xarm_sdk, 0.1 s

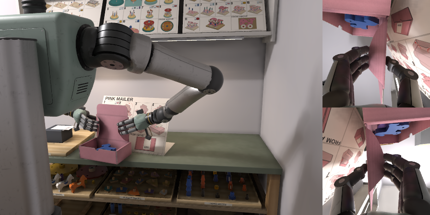R 538 -61 145, 13 93 -34, -99 14 0, 32, tips 0 -26 145, 23 24 146, 0 24 147, -23 24 147. L 562 93 144, -14 -93 -34, 99 -15 0, 32, tips 0 26 145, 23 -24 147, 0 -24 147, -23 -24 147. Base. Camera -631 -543 508, 95 23 -21, 24 -97 -2
right.set_servo_cartesian([537.6, -60.9, 145.4, 179.2, 69.9, -98.7])
right.set_gripper_position(217)
right.move_thumb(0.0, -25.9, 144.9)
right.move_index(23.0, 24.2, 146.4)
right.move_middle(0.0, 23.9, 146.6)
right.move_ring(-23.0, 24.4, 146.7)
left.set_servo_cartesian([562.0, 93.2, 144.3, -179.4, 69.9, 82.1])
left.set_gripper_position(218)
left.move_thumb(0.0, 26.0, 144.8)
left.move_index(23.0, -23.7, 146.6)
left.move_middle(0.0, -24.1, 146.8)
left.move_ring(-23.0, -24.2, 146.8)
base.move(0.0, 0.0, 0.0)

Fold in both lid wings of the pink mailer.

right.set_servo_cartesian([538.5, -50.5, 145.5, 178.9, 69.9, -99.3])
right.set_gripper_position(216)
right.move_thumb(0.0, -25.7, 144.9)
right.move_index(23.0, 23.4, 146.5)
right.move_middle(0.0, 24.7, 146.9)
right.move_ring(-23.0, 23.3, 146.4)
left.set_servo_cartesian([562.6, 93.2, 144.2, -179.4, 69.8, 82.3])
left.set_gripper_position(217)
left.move_thumb(0.0, 26.0, 144.6)
left.move_index(23.0, -23.7, 146.4)
left.move_middle(0.0, -24.7, 146.8)
left.move_ring(-23.0, -23.7, 146.7)
base.move(-0.1, 0.0, 0.0)
